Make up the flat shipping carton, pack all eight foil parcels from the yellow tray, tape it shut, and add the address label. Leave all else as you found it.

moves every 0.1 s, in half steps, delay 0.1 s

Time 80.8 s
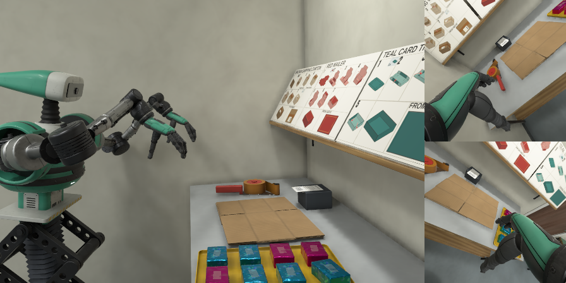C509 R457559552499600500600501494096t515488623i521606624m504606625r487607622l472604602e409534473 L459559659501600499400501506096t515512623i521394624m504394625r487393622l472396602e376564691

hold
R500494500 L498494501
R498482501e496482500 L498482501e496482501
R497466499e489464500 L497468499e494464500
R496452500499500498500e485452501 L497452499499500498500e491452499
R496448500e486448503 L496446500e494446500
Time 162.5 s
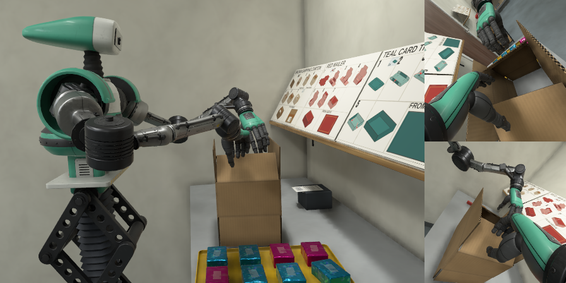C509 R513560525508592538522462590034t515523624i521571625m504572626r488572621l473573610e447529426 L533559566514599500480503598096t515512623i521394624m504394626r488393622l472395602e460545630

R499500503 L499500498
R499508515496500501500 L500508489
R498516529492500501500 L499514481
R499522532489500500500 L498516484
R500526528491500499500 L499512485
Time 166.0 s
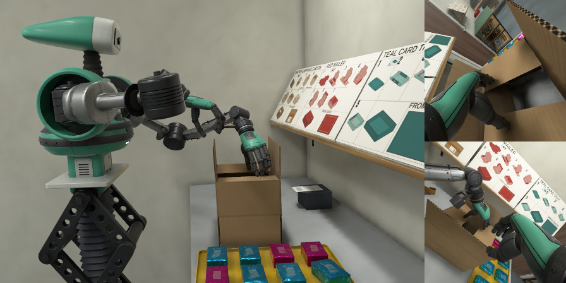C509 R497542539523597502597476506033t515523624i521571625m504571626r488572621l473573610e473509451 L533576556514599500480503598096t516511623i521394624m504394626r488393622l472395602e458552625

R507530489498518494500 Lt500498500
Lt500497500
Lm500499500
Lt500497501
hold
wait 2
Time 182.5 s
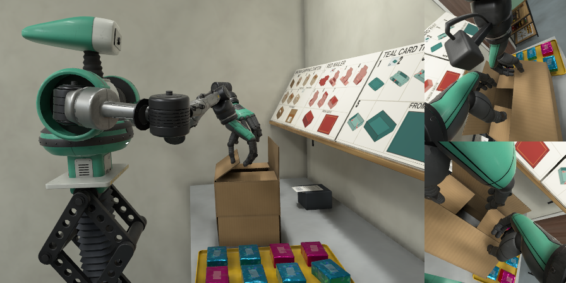C509 R519564536484599500599516497034t515520624i521570625m504569626r488569621l472570609e474518454 L523548562510599496440509580073t515495625i521408626m504406625r488405622l472404606e455546635

R498504501500492453500 L489486523488462507500
R494510502500486449500t500499500 L500490523488462509500
R488520502502482448500t500501501 L518492521489462511500
R483528500504480449500t501503501e477524466 L540492515489462511500
R482534498508480452500t501504501e475528467 L555494505492464512500
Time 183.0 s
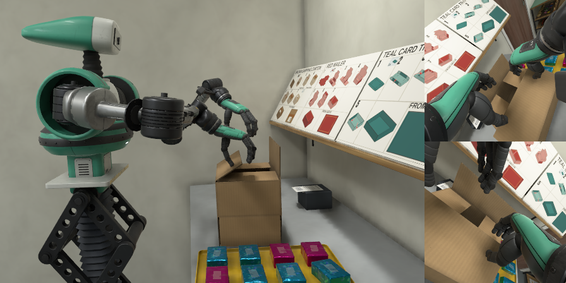C509 R519565537528596502596472508039t514517623i521571625m504571625r488572621l472574609e470521447 L524545567505599487415511552080t515501624i521406626m504406625r488405622l472404606e453547636

R483536500507482457500t501502501e477532472 L562498494492464514500
R483534500508484463500t501500502 L568502487493462511500
R485528499508488469500 L567506486495464510500
R489528500506492481500t501495502 L558516485495468508500
R494522500503496490500 L542530486496474506500
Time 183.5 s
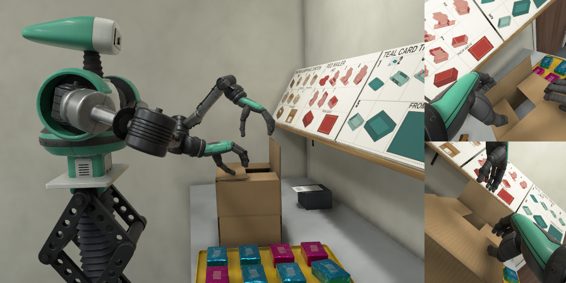C509 R516571537558581514579441517028t514528624i521571625m504571625r488572621l472574609e464529441 L540545565498598481402502520080t515501624i521406625m504405625r488405622l472404606e463544625

R499518503t502488502 L523546493499486503500
R501516504t502485502 L504544499
Rt502482503 L481526501
R501514502t503480503 L464510501500500500500
Rt504478503 L451510501
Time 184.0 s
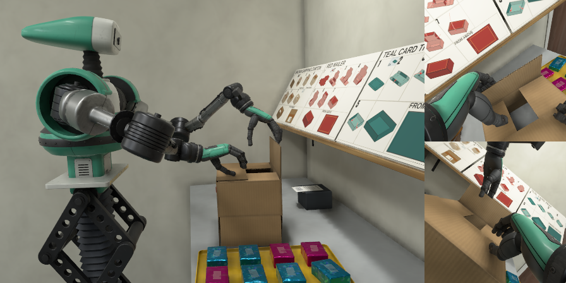C509 R516572537560579515577438518024t513532623i521571625m504571625r488572621l472574609e464529441 L542553563498598479401500511080t515501624i521406625m504405625r488405622l472404606e462547624

Rt504477503 L445518501
Rt505476502 L443530502i500503500m499502500
Rt505475502 L445544501
Rt505475502 L453556500i500505500m499504500r500502500
Rt505475502 L466562500i500504501m500505501
